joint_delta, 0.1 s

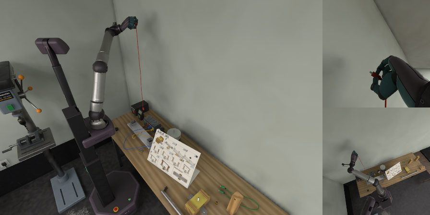R joints -16 21 41 44 61 -75 -93, 595 149 1020, 89 -36 -27, 9 -45 89, 1, tips 19 35 105, 19 57 107, 6 45 63, -10 43 56, -22 42 51. Torso joints 860. Base. Camera -166 -1117 1229, 50 65 -57, 78 -62 -3

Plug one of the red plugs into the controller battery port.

R500500500500500500500499t503520488i505479484m500500500r500500500l501500500 B500500500
